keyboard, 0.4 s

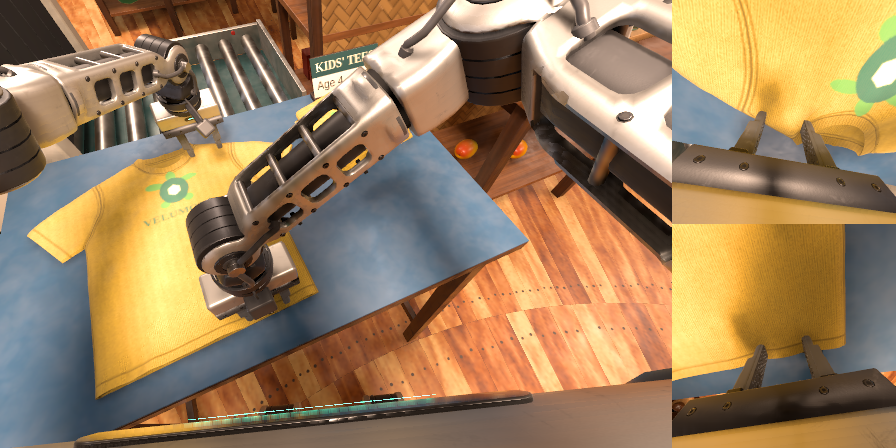R -108 464 153, 0 100 1, 89 0 46, 49. L -287 463 503, -8 98 16, -89 0 -46, 49. Base. Head -5 57. Camera 479, 0 84 54, 100 0 0

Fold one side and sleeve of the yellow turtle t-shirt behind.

R> w1 x7 L> f1 x6
